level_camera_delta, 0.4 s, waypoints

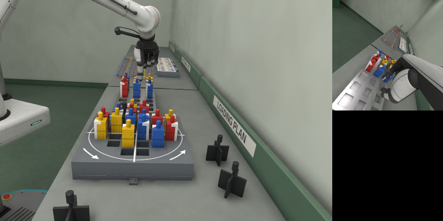R -101 263 1078, -1 100 5, -5 -5 100, 21, tips 21 37 177, 22 97 178, 9 62 105, -14 57 94, -30 55 84. Camera 443, 3 37 93, 100 -7 0

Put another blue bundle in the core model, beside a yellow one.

R473509596502487501499t500499500i500500500m500500500r500500500l500500500
